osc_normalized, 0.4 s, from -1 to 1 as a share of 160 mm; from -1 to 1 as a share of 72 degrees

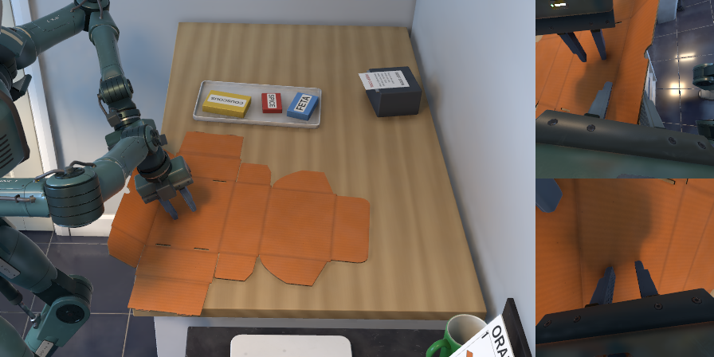R 480 -21 24, 37 9 -93, 90 21 38, 33. L 391 69 35, 35 -67 -66, -85 8 -53, 40. Base. Camera 627 -1321 1187, 2 77 -64, 100 0 3

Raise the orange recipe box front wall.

[0.002, -0.001, -0.004, -0.001, 0.003, -0.004, -0.27, 0.078, -0.036, 0.124, 0.006, 0.098, 0.003, 1.00, 0.000, 0.000, 0.000]
